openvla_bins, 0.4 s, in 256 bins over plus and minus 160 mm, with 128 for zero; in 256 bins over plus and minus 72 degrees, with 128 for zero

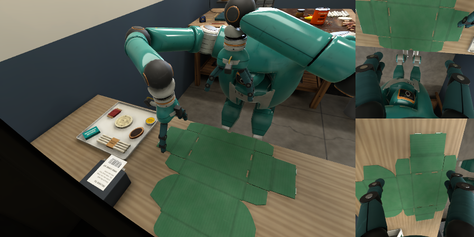R -15 45 592, 14 65 75, 44 -72 54, 126, tips 0 -74 146, 12 73 147, -12 73 147. L 171 -92 576, 9 73 67, -90 -24 37, 126, tips 0 74 146, 12 -73 147, -12 -73 147. Base. Camera 576, -8 -73 -67

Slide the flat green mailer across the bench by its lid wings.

125 146 135 128 128 128 198 128 137 128 128 116 128 128 116 128 145 195 113 125 98 95 196 128 118 128 128 141 128 128 141 128 128 128 128
